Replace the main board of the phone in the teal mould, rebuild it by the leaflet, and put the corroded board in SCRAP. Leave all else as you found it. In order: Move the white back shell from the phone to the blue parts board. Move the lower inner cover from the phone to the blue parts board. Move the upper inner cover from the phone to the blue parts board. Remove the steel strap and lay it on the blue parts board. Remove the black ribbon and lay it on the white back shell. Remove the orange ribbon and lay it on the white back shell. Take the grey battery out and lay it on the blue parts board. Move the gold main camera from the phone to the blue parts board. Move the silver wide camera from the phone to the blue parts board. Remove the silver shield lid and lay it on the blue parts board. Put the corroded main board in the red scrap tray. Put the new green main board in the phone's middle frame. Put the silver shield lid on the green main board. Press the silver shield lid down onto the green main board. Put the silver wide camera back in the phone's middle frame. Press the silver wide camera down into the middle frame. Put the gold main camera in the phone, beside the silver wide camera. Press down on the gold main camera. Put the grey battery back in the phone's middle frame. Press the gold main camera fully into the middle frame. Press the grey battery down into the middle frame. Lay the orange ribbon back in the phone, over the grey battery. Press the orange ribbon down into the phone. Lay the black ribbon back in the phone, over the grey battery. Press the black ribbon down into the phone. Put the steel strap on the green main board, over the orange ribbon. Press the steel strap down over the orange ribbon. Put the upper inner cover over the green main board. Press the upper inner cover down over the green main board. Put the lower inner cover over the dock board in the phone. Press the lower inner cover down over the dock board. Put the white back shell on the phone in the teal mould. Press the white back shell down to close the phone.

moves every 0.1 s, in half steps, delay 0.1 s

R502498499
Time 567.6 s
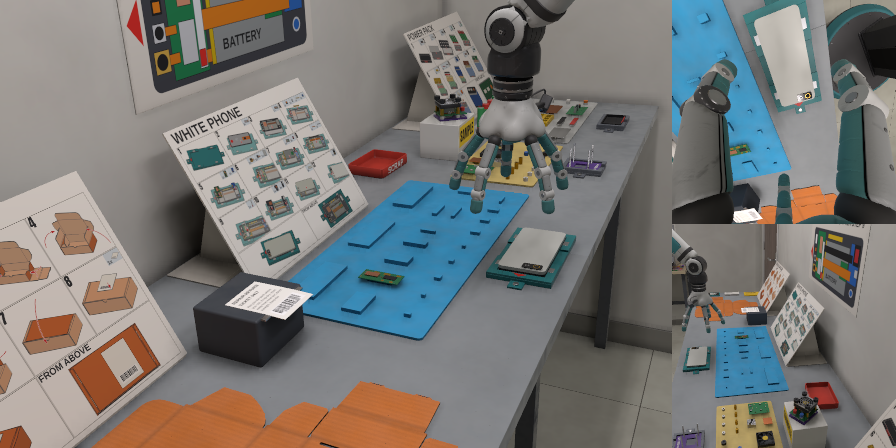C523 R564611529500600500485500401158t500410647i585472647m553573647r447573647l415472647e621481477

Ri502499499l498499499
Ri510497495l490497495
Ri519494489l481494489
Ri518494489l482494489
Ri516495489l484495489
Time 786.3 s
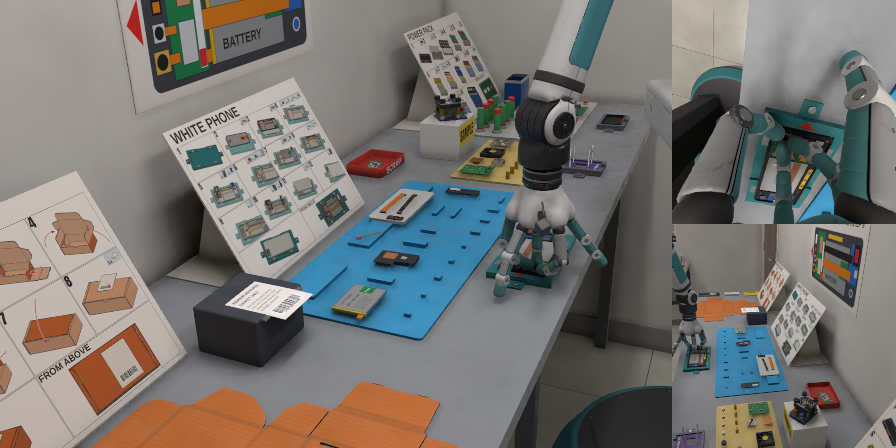C523 R575644520500600500460500592010t500487633i594469642m507511633r492510633l398467638e617491544

hold
R502500501
R504500501
hold
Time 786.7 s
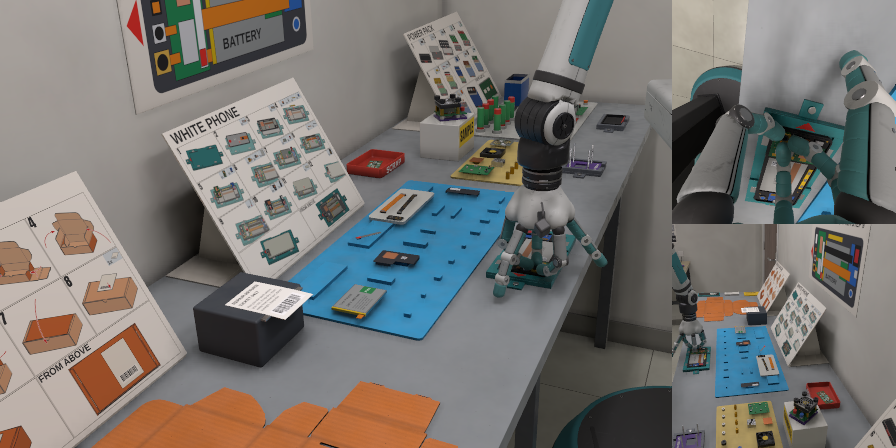C523 R575644520500600500460500592010t500487633i594469642m507511633r492510633l398467638e617492544

Rt500504496i500500501m498498498r504498498
R501500502
hold
hold
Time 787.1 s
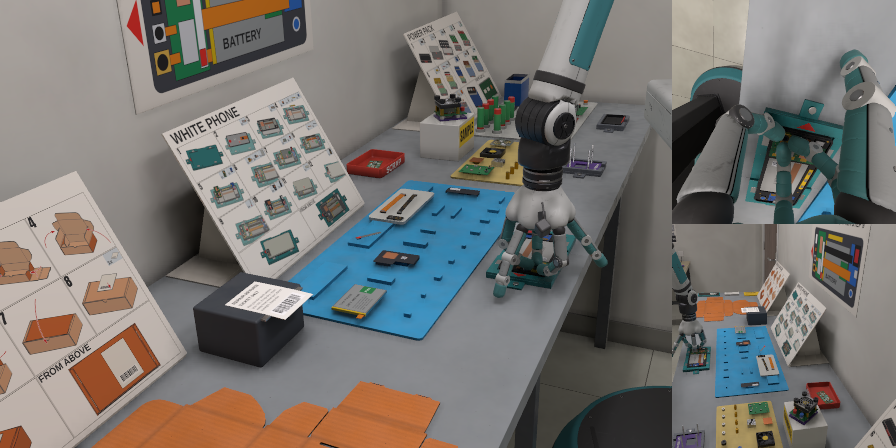C523 R575644520500600500460500592010t500487633i594469643m507511633r492511633l398467638e617492544

Rt500502498m499499499r502499499
Rt500500501m499500500r500499500
Rt500499500i501500499m500501500r500501500
Rt500499500m501501500r499501500
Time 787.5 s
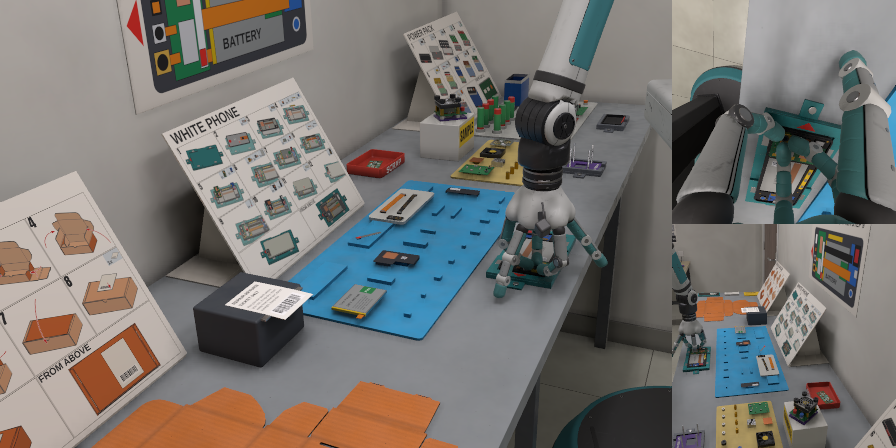C523 R575644520500600500460500592010t500487633i594469643m507511633r492510633l398467638e617492544

Rt500498500r499502500
Rt500498500m502503501
Rt500498500r499502500
R502498501m503504501
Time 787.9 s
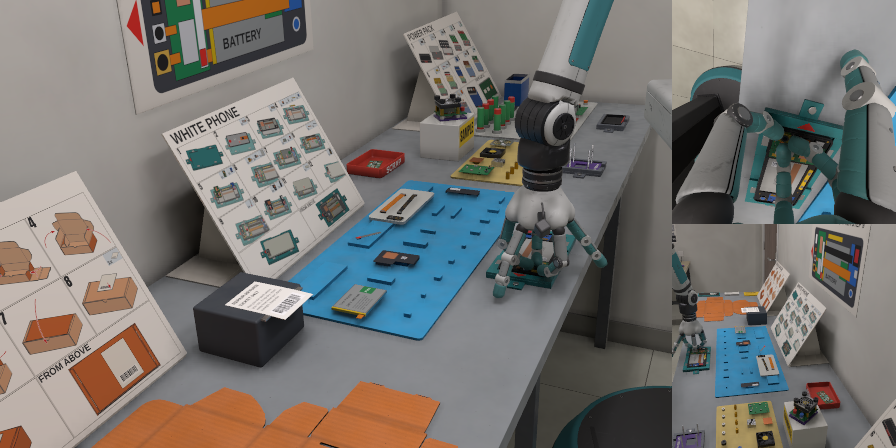C523 R575644521500600500460500592012t500485633i594469643m508511632r491512633l398467638e617492544

hold
Rm502503501
hold
R501494502m501502502
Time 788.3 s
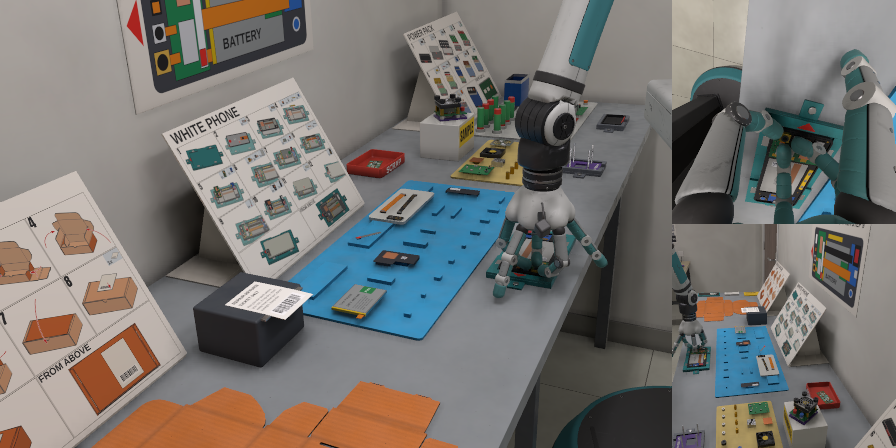C523 R575644520500600500460500592017t500484633i595469642m510514632r490513633l398467638e617492544

R501492502
R502492501i506498497m500499500l497499497
R502492501i511496493m499498499l493498495
Ri513496491l493498494
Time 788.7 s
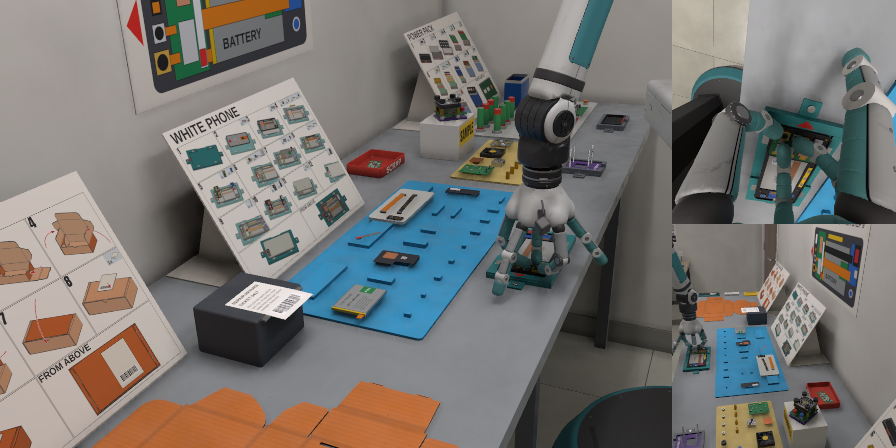C523 R575643520500600500460500592017t500484633i598468641m510515634r490513633l397466637e618491544

Rl492498494
Ri507498494l495498495
Ri505498495l496499497
Rt500504500i504499496m498497500r502497500l498499498
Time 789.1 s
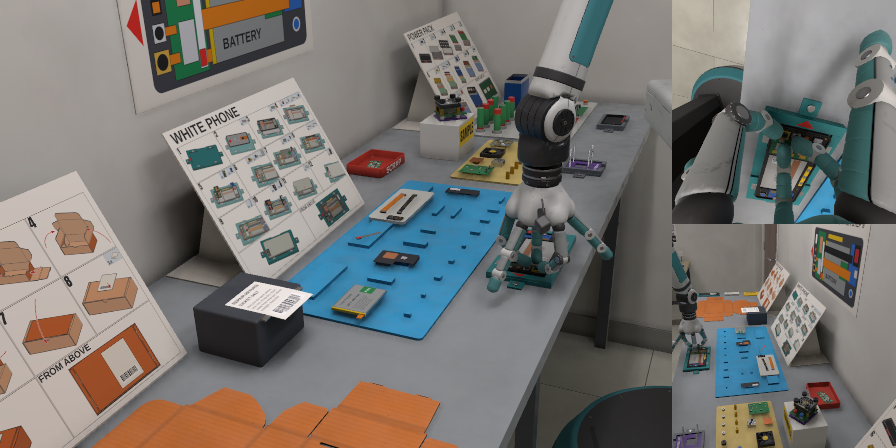C523 R575643520500600500460500592016t500484633i609465633m510513633r490513633l389464631e618491545

Rt500505500i503499497m497496500r503495500
Rt500505500m497496500
Rt500505500m497495500r504495500
Rt500505500m497495499r504495499
